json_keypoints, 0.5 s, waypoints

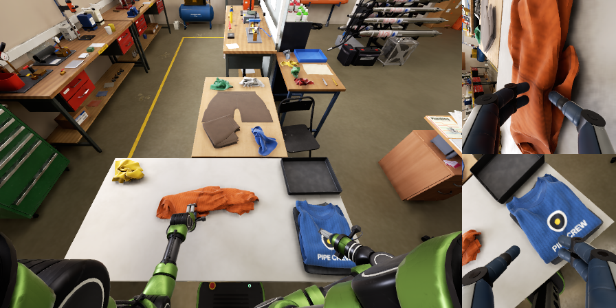R 281 -409 262, 38 -15 -91, -60 -80 -11, 60, tips 0 -39 145, 12 38 146, -12 38 146. L 480 211 48, 76 0 -65, -64 -14 -76, 29, tips 0 24 146, 12 -23 147, -12 -23 146. Base. Head 0 52. Camera 107 0 1042, 62 0 -78, 0 -100 0
{"right": {"points": [235.4, -390.4, 371.7, 304.5, -377.2, 266.7, 257.0, -440.6, 257.7], "thumb": [0.0, -39.0, 145.5], "index": [11.5, 37.9, 146.2], "middle": [-11.5, 37.8, 146.3]}, "left": {"points": [388.7, 211.3, 125.7, 464.6, 207.5, 29.6, 496.1, 214.2, 66.8], "thumb": [0.0, 23.6, 145.7], "index": [11.5, -23.0, 146.6], "middle": [-11.5, -22.6, 146.2]}, "base": [0.0, 0.0, 0.000], "head": [0.001, 0.902]}

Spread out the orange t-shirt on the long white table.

{"right": {"points": [235.7, -390.4, 372.2, 305.0, -376.8, 267.1, 257.1, -440.7, 258.1], "thumb": [0.0, -38.9, 145.5], "index": [11.5, 38.9, 146.2], "middle": [-11.5, 38.5, 146.1]}, "left": {"points": [391.0, 211.2, 122.4, 472.6, 208.6, 33.1, 492.7, 212.9, 56.8], "thumb": [0.0, 13.7, 145.6], "index": [11.5, -13.2, 146.6], "middle": [-11.5, -14.8, 146.2]}, "base": [0.1, 0.0, 0.000], "head": [0.000, 0.903]}
